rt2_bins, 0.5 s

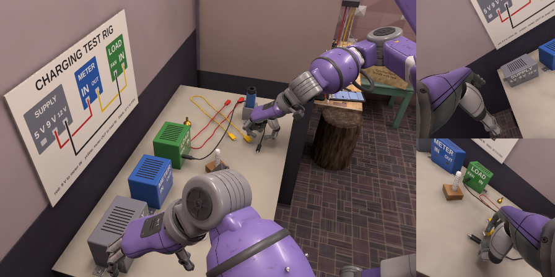R 474 -279 33, 0 0 -100, 100 -4 0, 11, tips 18 28 107, 18 66 108, 6 43 74, -10 40 66. L 571 291 192, 1 -1 -100, -99 -17 0, 96, tips 15 12 123, 21 -106 124, 4 -106 125, -13 -107 122. Base. Camera 392 581 732, 22 -74 -64, -96 -28 0

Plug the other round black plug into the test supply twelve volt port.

0 128 136 105 128 128 128 224 128 128 128 128 128 128 128 128 128 128 128 128 128 128 128 128 128 128 0 128 128 128 128 128 128 128 128 128 128 128 128 128 128 128
